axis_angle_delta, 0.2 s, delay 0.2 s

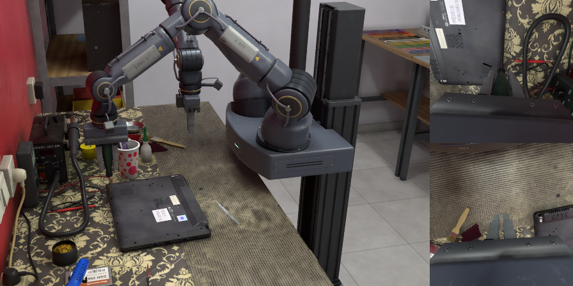R 305 -37 122, 0 0 -100, 8 100 0, 8. L 575 179 125, 0 0 -100, 100 1 0, 26. Base. Camera 588 1452 747, -22 -89 -41, -97 23 1

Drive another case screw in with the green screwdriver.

right rotation: -0.99 0.10 0.02 0.1; gripper: 0.9
left position: -0.1 0.0 2.0; rotation: -1.00 0.05 0.04 0.1; gripper: 0.0
base: 0.0 0.0 0.0
